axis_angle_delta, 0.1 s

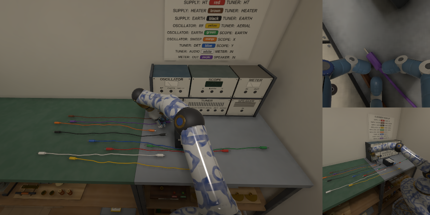R 648 138 13, 17 -52 -83, -25 80 -55, 19, tips 0 -17 133, 15 9 133, -15 9 133. Base. Head 1 39. Camera 26 152 620, 78 2 -63, 2 -100 0

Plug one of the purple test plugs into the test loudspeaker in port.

position: 0.0 -0.1 -1.0; rotation: 0.04 -0.01 1.00 0.5; gripper: 1.9; thumb: 0.0 0.0 0.0; index: 0.1 0.0 0.0; middle: -0.1 0.0 0.0
base: 0.0 0.0 0.0
head: 0.0 0.1
